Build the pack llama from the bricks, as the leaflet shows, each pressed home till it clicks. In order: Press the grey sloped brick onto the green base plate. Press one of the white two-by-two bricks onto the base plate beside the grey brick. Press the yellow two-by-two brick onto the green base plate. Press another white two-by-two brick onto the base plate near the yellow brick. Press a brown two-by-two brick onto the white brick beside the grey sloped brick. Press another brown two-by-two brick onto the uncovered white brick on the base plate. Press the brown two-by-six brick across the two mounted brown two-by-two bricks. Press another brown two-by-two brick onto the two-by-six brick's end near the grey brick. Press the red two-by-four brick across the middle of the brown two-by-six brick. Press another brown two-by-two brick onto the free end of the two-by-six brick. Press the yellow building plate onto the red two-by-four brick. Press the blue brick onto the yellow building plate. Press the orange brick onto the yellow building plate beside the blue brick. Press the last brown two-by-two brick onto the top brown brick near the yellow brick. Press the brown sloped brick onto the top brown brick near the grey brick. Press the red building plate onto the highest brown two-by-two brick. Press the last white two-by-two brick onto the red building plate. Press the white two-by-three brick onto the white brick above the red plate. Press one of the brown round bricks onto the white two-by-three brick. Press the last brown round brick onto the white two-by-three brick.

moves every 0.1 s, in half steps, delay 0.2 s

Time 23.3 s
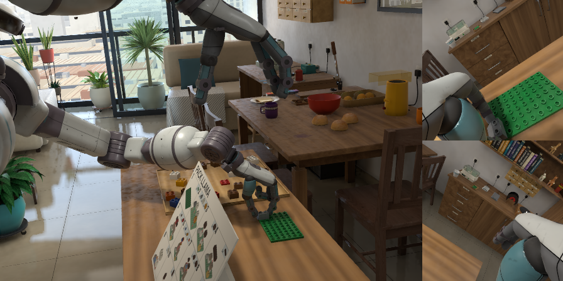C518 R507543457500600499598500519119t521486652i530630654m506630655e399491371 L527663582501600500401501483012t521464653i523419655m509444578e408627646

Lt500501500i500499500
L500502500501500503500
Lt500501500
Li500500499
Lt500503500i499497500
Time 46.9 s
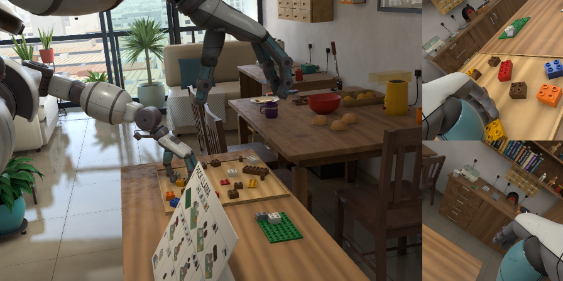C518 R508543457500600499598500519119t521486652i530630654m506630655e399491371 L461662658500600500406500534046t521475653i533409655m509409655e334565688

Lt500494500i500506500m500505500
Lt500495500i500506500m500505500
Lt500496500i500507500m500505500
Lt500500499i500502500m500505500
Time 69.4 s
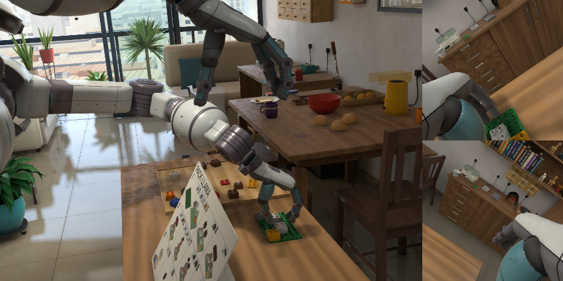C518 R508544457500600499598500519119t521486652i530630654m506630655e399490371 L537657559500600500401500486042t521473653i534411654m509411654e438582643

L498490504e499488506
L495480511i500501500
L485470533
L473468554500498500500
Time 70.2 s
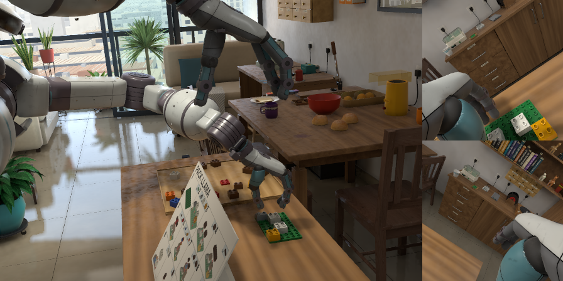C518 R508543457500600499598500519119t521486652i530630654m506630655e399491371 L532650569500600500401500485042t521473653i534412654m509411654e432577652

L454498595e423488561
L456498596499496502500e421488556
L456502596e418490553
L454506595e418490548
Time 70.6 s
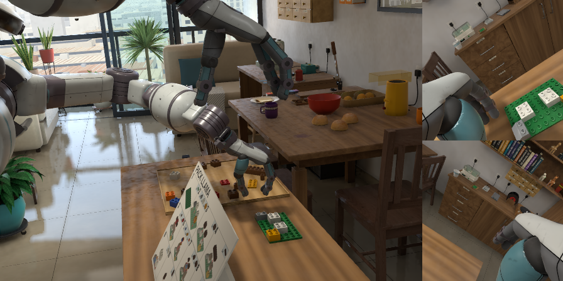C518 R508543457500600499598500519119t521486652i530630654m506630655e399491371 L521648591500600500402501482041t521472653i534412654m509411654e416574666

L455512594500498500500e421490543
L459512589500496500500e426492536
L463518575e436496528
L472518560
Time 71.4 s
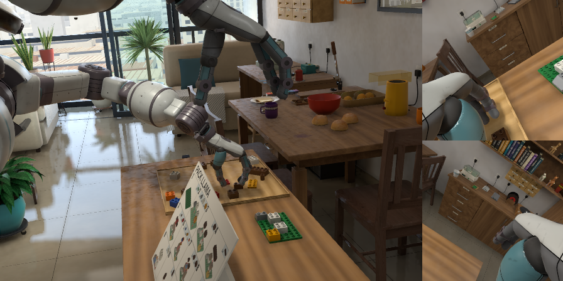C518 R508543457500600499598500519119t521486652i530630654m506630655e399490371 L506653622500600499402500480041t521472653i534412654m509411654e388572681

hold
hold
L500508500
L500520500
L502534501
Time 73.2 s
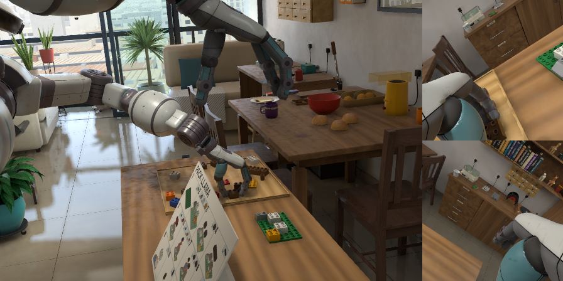C518 R508543457500600499598500519119t521486652i530630654m506630655e399490371 L507663623500600500402500480033t521469653i534416654m509416654e389576680

Lt500501500i500505500m500501500
Lt501492498i499503499m500504498
Lt502481495i499507497m499508496
Lt503472492i498510496m499512495
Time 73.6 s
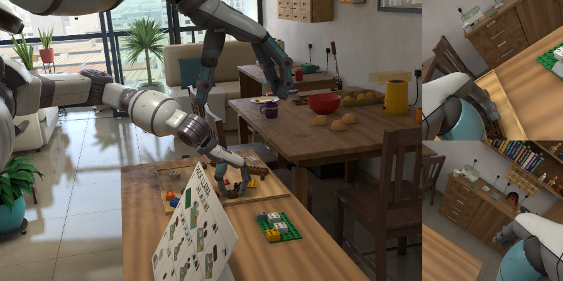C518 R508543457500600499598500519119t521486652i530630654m506630655e399490371 L507663623500600500402500480030t521469653i534420655m509419655e389576680

Lt502474493i498511497
Li498512497
hold
hold
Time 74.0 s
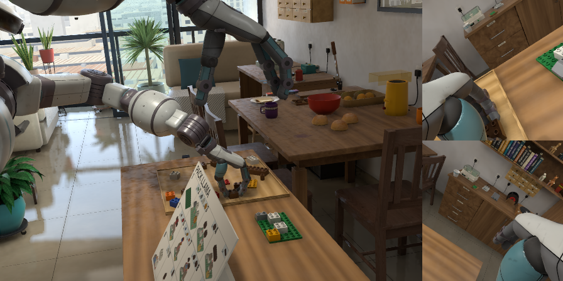C518 R508543457500600499598500519119t521486652i530630654m506630655e399490371 L507663623500600500402500480026t522466653i533419654m509420654e389576680

L500490500e501490503
L502478496e504486502
L510464483e512486497
L522456462e529488489
L536460437500502500500e554494479
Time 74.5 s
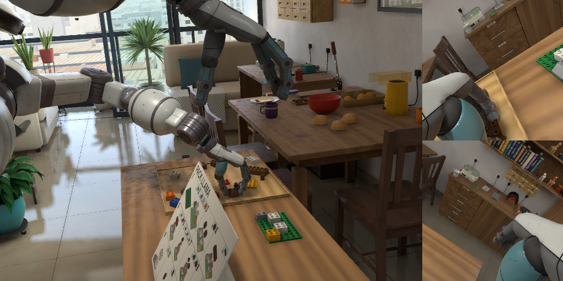C518 R508544457500600499598500519119t521486652i530630654m506630655e399491371 L507661623500600500402500480026t522466653i533419654m509420654e389575680

L544472419502504501500e569502470
L551482409501504503500e579506462
L553486405499504502500e583506455
L550494406500506500500e580508451
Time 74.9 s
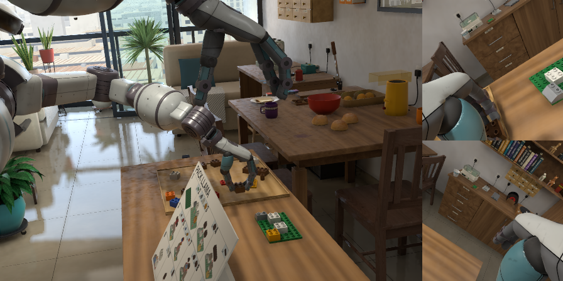C518 R507544457500600499598500519119t521486652i530630654m506630655e399490371 L513653611500600500402500481026t522466653i533419654m509420654e398574677

L551496409e577508448
L549502408498504499500e574512444
L547508412498504499500e570514444
L541512426e558514450
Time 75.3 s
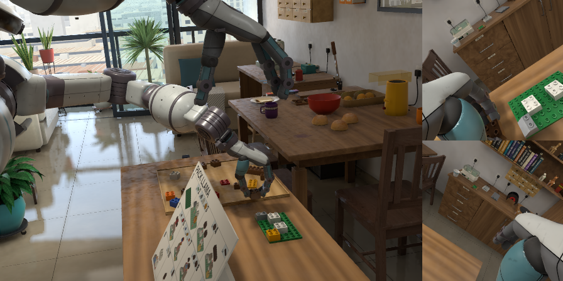C518 R508543457500600499598500519119t521486652i530630654m506630655e399490371 L524651592499600500401499484026t522466653i533419654m509420654e415575666

L531514442500502500500
L521512464t501476493
L510514483
L503508495
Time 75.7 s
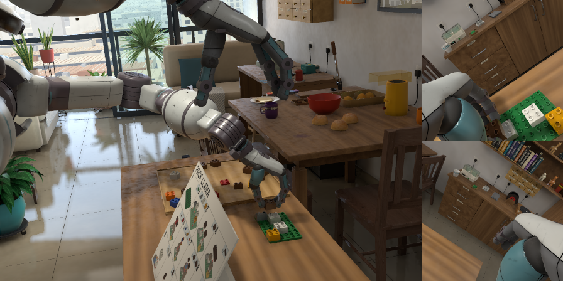C518 R508544457500600499598500519119t521486652i530630654m506630655e399490371 L532653577499600499401499486026t522466653i533419654m509420654e428578656

hold
L500500500
hold
hold
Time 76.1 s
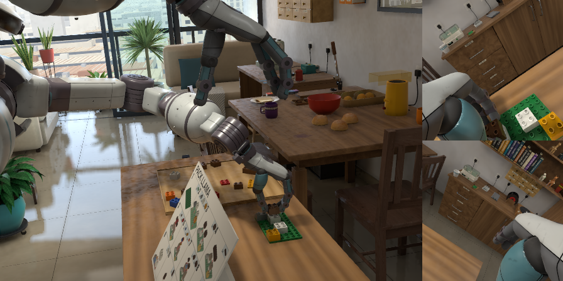C518 R508543457500600499598500519119t521486652i530630654m506630655e399490371 L534655574499600499401499486026t521466653i533419654m509420654e430579653

L500502500498500499500
L501506503
R500500500 L503510503
L505510504
L503512503
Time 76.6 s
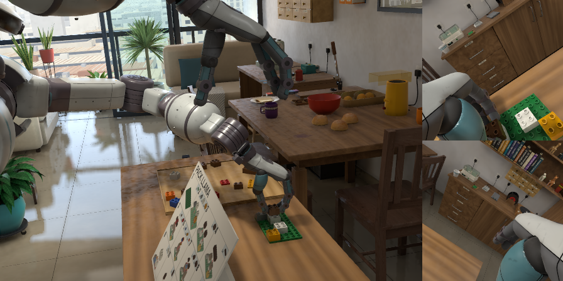C518 R508543457500600499598500519119t521486652i530630654m506630655e399490371 L534656574499600498401499487026t521466653i533419654m509420654e430580654

L503512503
L499512502
L497514501
L496518500
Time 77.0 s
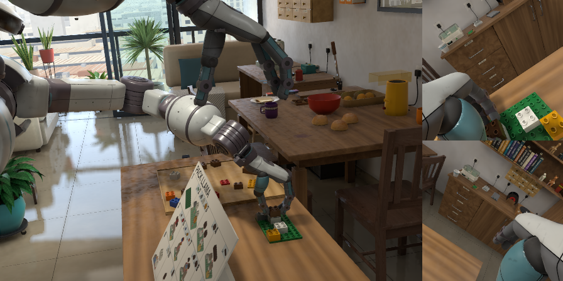C518 R508543457500600499598500519119t521486652i530630654m506630655e399490371 L535658574499600498401499486026t521466653i533419654m509420654e430581653

L496522500500500500500
L497520501
L496524500
L496526500
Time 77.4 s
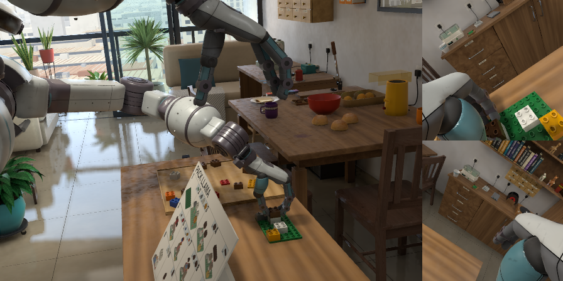C518 R507543457500600499598500519119t521486652i530630654m506630655e399490371 L535659574500600498401500486026t521466653i533419654m509420654e429582653

L502502501500500500500t503476493
hold
R504500502
hold
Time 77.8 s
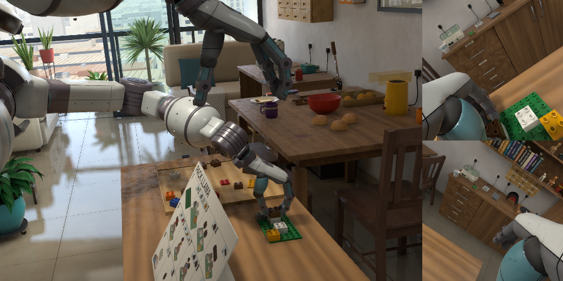C518 R507544457500600499598500519119t521486652i530630654m506630655e399490371 L535658574500600498401500486026t521466653i533419654m509420654e429582654

hold
hold
L498504499499500502500t502477493
Lt501489497i500506498m500506498
L498502499t500501500i500500501m500501500
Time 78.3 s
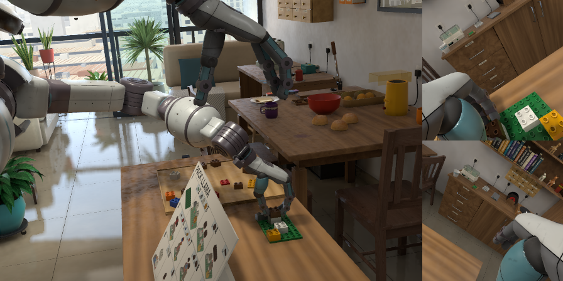C518 R508543457500600499598500519119t521486652i530630654m506630655e399490371 L535658574501600498401500486026t521466653i533419654m509420654e429582654

Li500499500m500499500
hold
Lt500500499i500499500m500499500
L500498500t500501500i500498500m500498500
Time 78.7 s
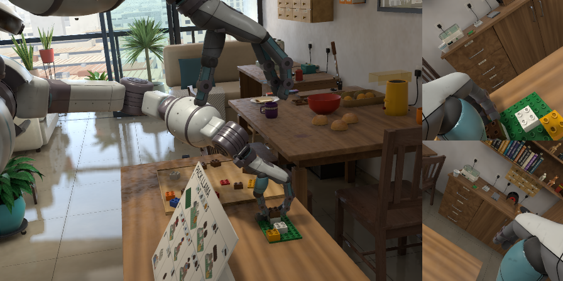C518 R508544457500600499598500519119t521486652i530630654m506630655e399490371 L535658574500600498401500486030t521468653i533418655m509418654e429582654

L500486500t500505500i500494500m500494500
L498470504502502501500t500508501i500492500m500491500
L487448514502512501500t500506500m500493500
L470432526500522500500t500503500e465456541
L448434546500530500500e438452562
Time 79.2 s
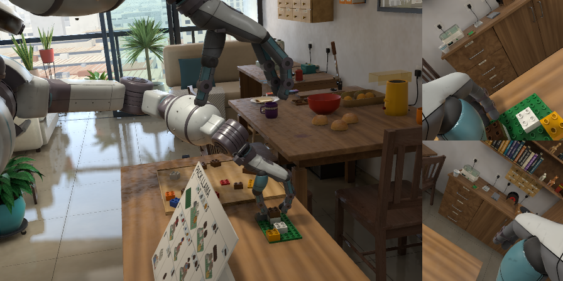C518 R508544457500600499598500519119t521486652i530630654m506630655e399490371 L535656574500600498401499487040t521472653i533412655m509412654e429581654

L431446563500534500500e415458573
L420466573500536500500e399470575
L420480573497538501500e396474569
L421490571499538502500e398478559
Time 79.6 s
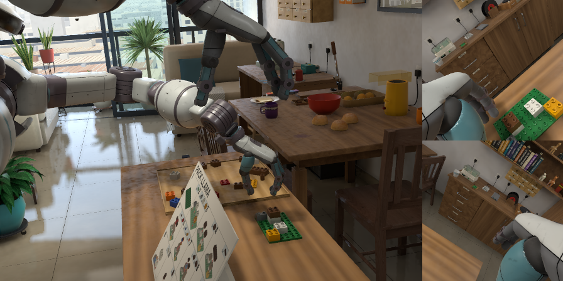C518 R508544457500600499598500519119t521486652i530630654m506630655e399491371 L525643583500600500400500506046t521475653i533409655m509409654e417572666

L423498570499538502500e401482551
L422504570499540502500e402482545
L423510570499538502500
L423510570500538500500
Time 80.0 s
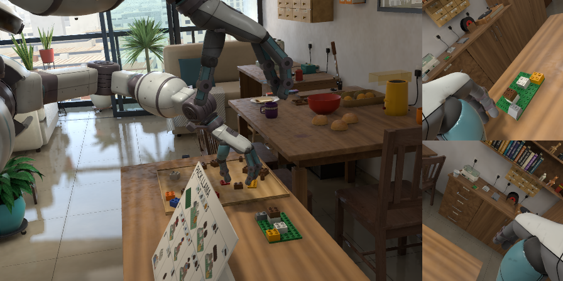C518 R508543457500600499598500519119t521486652i530630654m506630655e399490371 L509640598500600500406500533046t521475653i533409655m509409654e396567678

L422516570499538502500
L421518571499538502500
L420524573499538502500
L419530575499538502500
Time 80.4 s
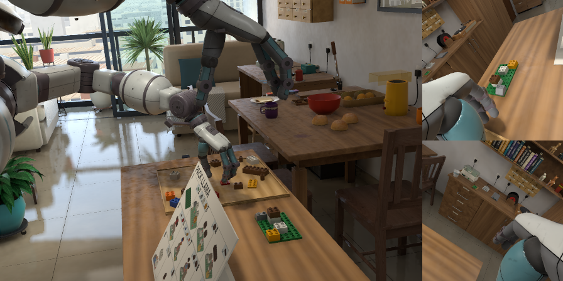C518 R508544457500600499598500519119t521486652i530630654m506630655e399490371 L492642612500600500418500557046t521475653i533409655m509409654e377566685

L420534573499536502500
L429534564499530502500
L443536551499522502500
L465532532499512502500
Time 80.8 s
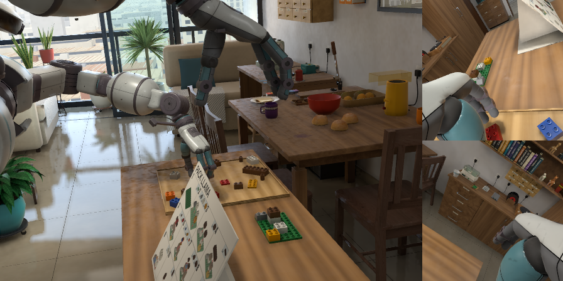C518 R508543457500600499598500519119t521486652i530630654m506630655e399490371 L476648627500600500436500577046t521475653i533409655m509409654e360566688

L481524518
L494514508
hold
hold
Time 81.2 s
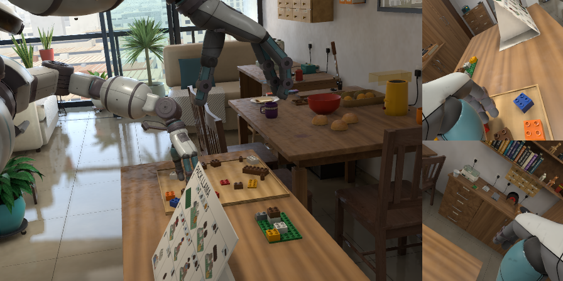C518 R508543457500600499598500519119t521486652i530630654m506630655e399490371 L467654634500600500445500583046t521475653i533409655m509409654e353567688

hold
L501508498
L501520498e509498500
L501534498
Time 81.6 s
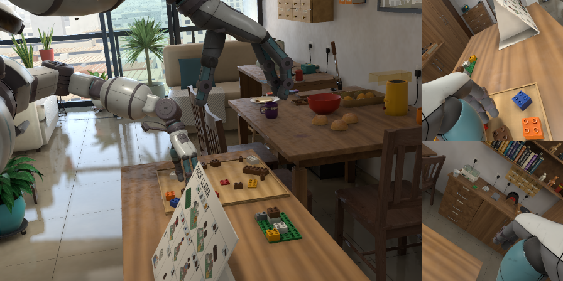C518 R508543457500600499598500519119t521486652i530630654m506630655e399490371 L467654635500600500444500583046t521475653i533409655m509409654e353567688

L500540500501502498500
L498536499
L500522500500500500500
L500508500
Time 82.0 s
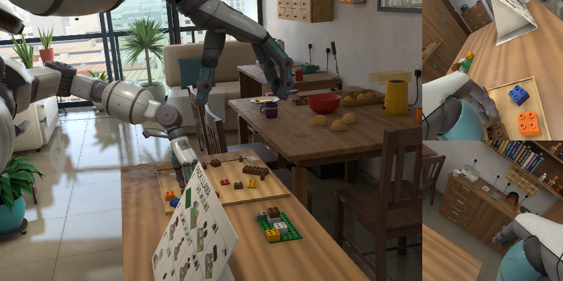C518 R508544457500600499598500519119t521486652i530630654m506630655e399490371 L467662635500600500445500584046t521475653i533409655m509409654e355567688

hold
hold
hold
Lt500496500i500504500m500503500
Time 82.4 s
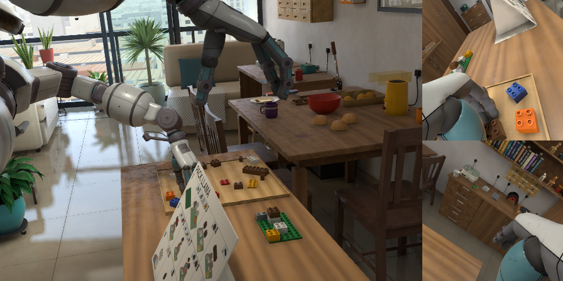C518 R508543457500600499598500519119t521486652i530630654m506630655e399490371 L467663635500600500445500583046t521475653i533409655m509409654e356568688

Lt500495500i500505500m500504500
Lt500495500i500506500m500504500
Lt500496500i500506500m500504500
Li500506500m500504500
L502502501t500497500i500506499m500504500
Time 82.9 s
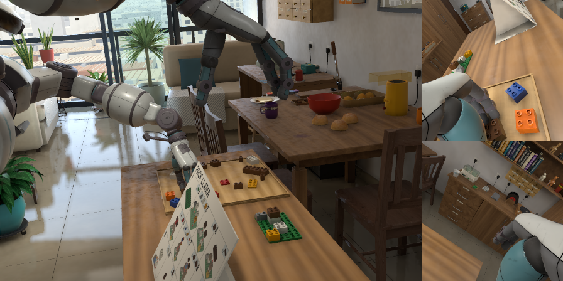C518 R508544457500600499598500519119t521486652i530630654m506630655e399490371 L467663635500600500445500583036t521470653i533415655m509413654e356568688

Lt500497500i500506499m500504500
L500500500t500501500i500501500m500504500
Lm500504500
Lt500496499i500502499m500501499
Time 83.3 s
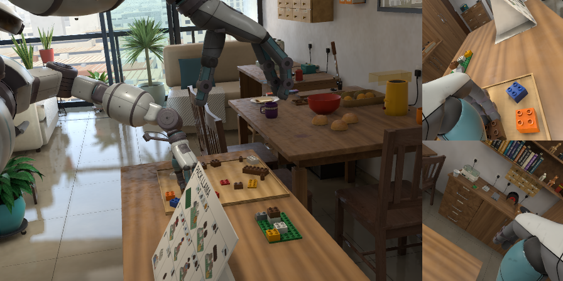C518 R508544457500600499598500519119t521486652i530630654m506630655e399490371 L467663635500600500445500583030t521469653i534420654m509417654e356568688

Lt501484497i499507498m500504498
Lt502474494i499511497m500508497
Lt503473492i498512496m499511496
Lt503474492i498514496m499513495
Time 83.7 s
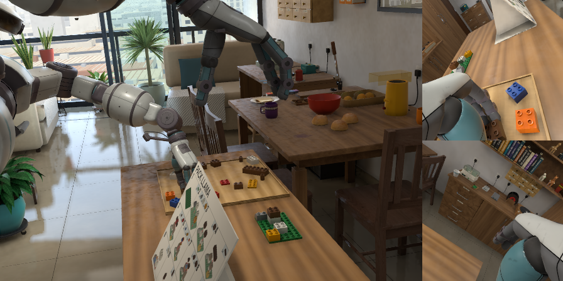C518 R508544457500600499598500519119t521486652i530630654m506630655e399490371 L467663635500600500445500583027t521467653i534421654m509419654e356568688

Li498515496
hold
hold
L500488500
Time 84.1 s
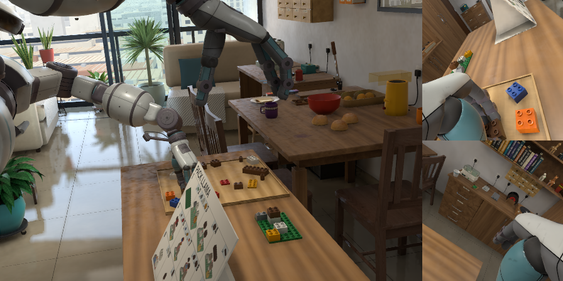C518 R508544457500600499598500519119t521486652i530630654m506630655e399490371 L467663635500600500445500583026t521466653i534420655m509419654e356568688

L503474497500498500500
L517456482500490500500
L533446462500482500500
L551448442500474500500
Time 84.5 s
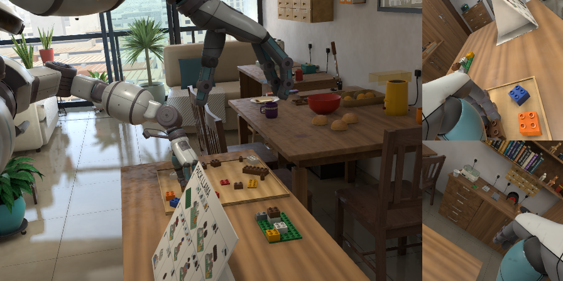C518 R508544457500600499598500519119t521486652i530630654m506630655e399490371 L468660634500600500444500583026t521466653i534421655m509419654e355568688

L564458428500468500500e555492495
L573468419500466500500
L574474420500464500500
L572482421500464500500
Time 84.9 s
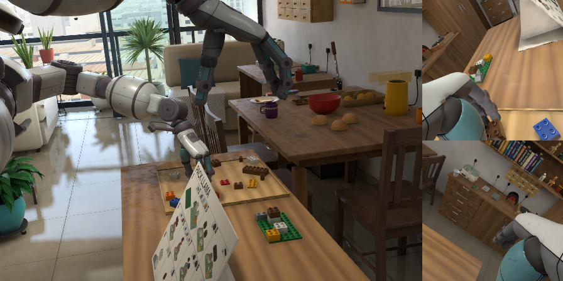C518 R508544457500600499598500519119t521486652i530630654m506630655e399490371 L479650622500600500429500570026t521466653i534421655m509419654e362566688

L569486422501464498500
L567488421501464498500
L567490421501464498500
L568494424501464498500e595514462
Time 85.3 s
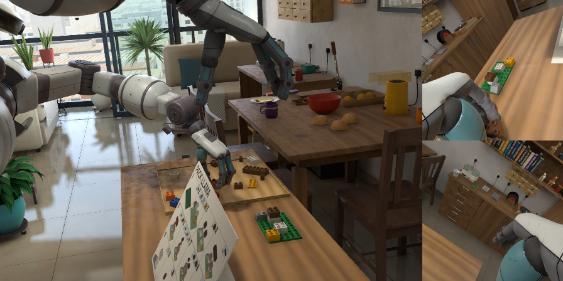C518 R508544457500600499598500519119t521486652i530630654m506630655e399490371 L492646608499600500415499552026t521466653i534421655m509419654e379567684

L568500424501462498500e598516455
L571500423501462498500e599520449
L570502420501464498500e600524441
L573506419501464498500e604524431
